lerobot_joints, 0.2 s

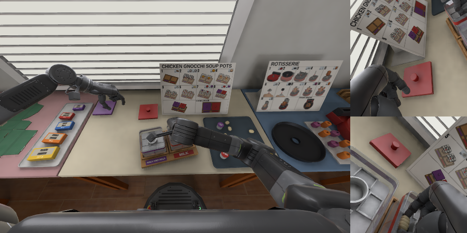R joints 45 18 -66 125 16 -104 62, 364 9 88, 0 0 -100, 97 22 0, 11, tips 15 29 125, 15 65 125, 7 44 66, -10 41 59, -21 40 54. L joints 79 65 -77 94 106 -60 -38, 489 291 162, 1 -1 -100, -50 87 -1, 33, tips 15 -13 124, 15 -80 125, 6 -43 74, -10 -41 66, -21 -39 60. Torso joints 303. Base. Head -1 50. Camera 85 1 587, 62 -1 -79, -1 -100 0
{"right_j1.pos": 44.6, "right_j2.pos": 17.5, "right_j3.pos": -66.2, "right_j4.pos": 125.2, "right_j5.pos": 16.2, "right_j6.pos": -103.6, "right_j7.pos": 62.1, "right_grip.pos": 11, "right_thumb_x.pos": 14.8, "right_thumb_y.pos": 28.8, "right_thumb_z.pos": 124.7, "right_index_x.pos": 15.0, "right_index_y.pos": 65.1, "right_index_z.pos": 125.3, "right_middle_x.pos": 6.8, "right_middle_y.pos": 43.6, "right_middle_z.pos": 66.1, "right_ring_x.pos": -9.6, "right_ring_y.pos": 41.4, "right_ring_z.pos": 59.0, "right_little_x.pos": -21.3, "right_little_y.pos": 40.3, "right_little_z.pos": 53.9, "left_j1.pos": 78.8, "left_j2.pos": 65.3, "left_j3.pos": -76.9, "left_j4.pos": 94.1, "left_j5.pos": 106.2, "left_j6.pos": -60.2, "left_j7.pos": -37.8, "left_grip.pos": 35, "left_thumb_x.pos": 14.7, "left_thumb_y.pos": -13.5, "left_thumb_z.pos": 124.0, "left_index_x.pos": 14.9, "left_index_y.pos": -80.3, "left_index_z.pos": 125.4, "left_middle_x.pos": 6.4, "left_middle_y.pos": -43.2, "left_middle_z.pos": 73.8, "left_ring_x.pos": -9.6, "left_ring_y.pos": -40.6, "left_ring_z.pos": 66.2, "left_little_x.pos": -21.1, "left_little_y.pos": -39.0, "left_little_z.pos": 59.5, "t1.pos": 302.5, "forward.pos": 0.0, "left.pos": 0.0, "turn_left.pos": 0.0, "pan.pos": -0.5, "tilt.pos": 50.0}

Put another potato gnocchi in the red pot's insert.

{"right_j1.pos": 44.5, "right_j2.pos": 17.7, "right_j3.pos": -66.2, "right_j4.pos": 125.2, "right_j5.pos": 16.2, "right_j6.pos": -103.5, "right_j7.pos": 62.1, "right_grip.pos": 0, "right_thumb_x.pos": 15.8, "right_thumb_y.pos": 35.8, "right_thumb_z.pos": 122.7, "right_index_x.pos": 15.4, "right_index_y.pos": 59.3, "right_index_z.pos": 124.3, "right_middle_x.pos": 6.7, "right_middle_y.pos": 43.6, "right_middle_z.pos": 66.6, "right_ring_x.pos": -9.8, "right_ring_y.pos": 40.8, "right_ring_z.pos": 59.5, "right_little_x.pos": -20.9, "right_little_y.pos": 40.3, "right_little_z.pos": 53.9, "left_j1.pos": 78.8, "left_j2.pos": 65.3, "left_j3.pos": -76.9, "left_j4.pos": 94.1, "left_j5.pos": 106.2, "left_j6.pos": -60.2, "left_j7.pos": -37.8, "left_grip.pos": 35, "left_thumb_x.pos": 14.8, "left_thumb_y.pos": -13.5, "left_thumb_z.pos": 124.0, "left_index_x.pos": 15.0, "left_index_y.pos": -80.8, "left_index_z.pos": 125.4, "left_middle_x.pos": 6.4, "left_middle_y.pos": -44.0, "left_middle_z.pos": 73.1, "left_ring_x.pos": -9.6, "left_ring_y.pos": -40.6, "left_ring_z.pos": 66.2, "left_little_x.pos": -20.8, "left_little_y.pos": -38.9, "left_little_z.pos": 59.5, "t1.pos": 302.5, "forward.pos": -0.1, "left.pos": 0.0, "turn_left.pos": 0.0, "pan.pos": -0.6, "tilt.pos": 50.0}
